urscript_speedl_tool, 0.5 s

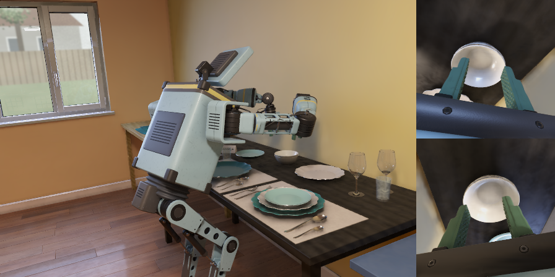R 466 400 1800, -11 98 16, -79 1 -62, 46. L 365 399 1929, 12 98 -15, 78 0 63, 46. Base. Camera 566, -1 21 98, 100 7 0

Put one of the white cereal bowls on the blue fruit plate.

speedl(in_tool([0.046, 0.005, 0.146, 0.01, 0.15, 0.03]), a=5) # right
rq_move(148) # right
speedl(in_tool([0.018, -0.001, 0.152, 0.00, 0.15, 0.04]), a=5) # left
rq_move(148) # left
set_base([0.000, 0.000, 0.000])
